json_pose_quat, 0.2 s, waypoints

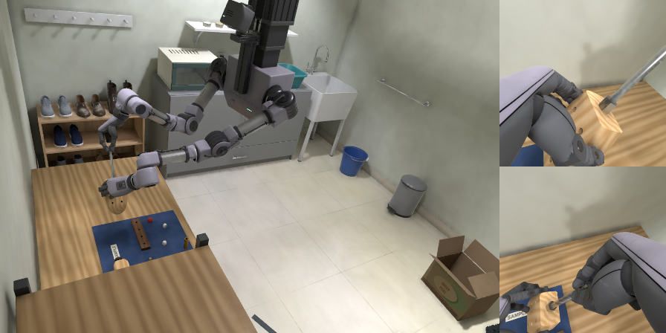R 673 -136 378, 14 51 -85, 61 -72 -33, 0, tips 15 39 124, 21 53 125, 5 55 125, -12 43 56, -28 39 51. L 694 -51 246, -21 -65 -73, -96 29 2, 73, tips 14 -5 124, 25 -92 128, 5 -93 126, -15 -91 121, -31 -61 109. Base. Camera 1201 1080 1200, -64 -54 -54, -72 67 18
{"right": {"position": [0.673, -0.136, 0.378], "rotation": [0.230, -0.915, -0.296, -0.149], "gripper": 0.000, "thumb": [0.015, 0.039, 0.124], "index": [0.021, 0.053, 0.125], "middle": [0.005, 0.055, 0.125], "ring": [-0.012, 0.043, 0.056], "little": [-0.028, 0.039, 0.051]}, "left": {"position": [0.694, -0.051, 0.246], "rotation": [0.302, 0.555, -0.746, 0.213], "gripper": 0.073, "thumb": [0.014, -0.005, 0.124], "index": [0.025, -0.092, 0.128], "middle": [0.005, -0.093, 0.126], "ring": [-0.015, -0.091, 0.121], "little": [-0.031, -0.061, 0.109]}, "base": [0.000, 0.000, 0.000]}

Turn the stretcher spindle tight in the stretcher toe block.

{"right": {"rotation": [0.251, -0.959, -0.094, -0.091], "thumb": [0.017, 0.059, 0.116], "index": [0.020, 0.044, 0.121], "middle": [0.005, 0.044, 0.120], "ring": [-0.012, 0.042, 0.057], "little": [-0.027, 0.040, 0.051]}, "left": {"position": [0.695, -0.052, 0.247], "rotation": [0.302, 0.554, -0.746, 0.214], "gripper": 0.058, "thumb": [0.017, -0.041, 0.119], "index": [0.024, -0.080, 0.130], "middle": [0.005, -0.081, 0.125], "ring": [-0.015, -0.088, 0.122], "little": [-0.032, -0.062, 0.110]}}
